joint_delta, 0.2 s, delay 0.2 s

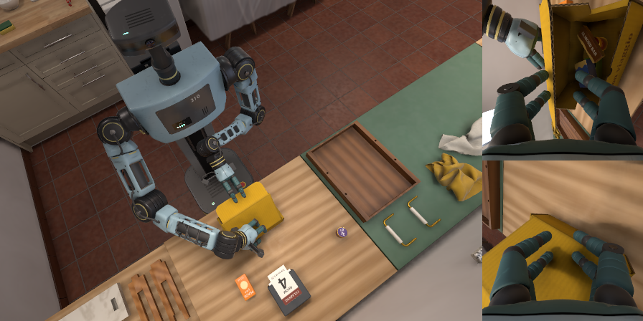R joints 49 15 -47 69 67 -79 104, 551 -14 124, 1 51 -86, 35 -81 -47, 30, tips 18 -23 131, 19 23 131, -19 23 131, -19 -23 131. L joints 6 10 -65 126 -42 -90 56, 399 -4 193, 85 -1 -53, -53 0 -85, 37, tips 18 26 131, 19 -28 131, -19 -27 131, -19 26 131. Torso joints 751. Base. Camera 671 -71 1104, -39 16 -91, 54 84 -8

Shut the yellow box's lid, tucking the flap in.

R498502499505498503501501t500500500i500500500m500500500r500501500 L499447541522574417424499t500500500i500501500m500502500r500501500 B500500500
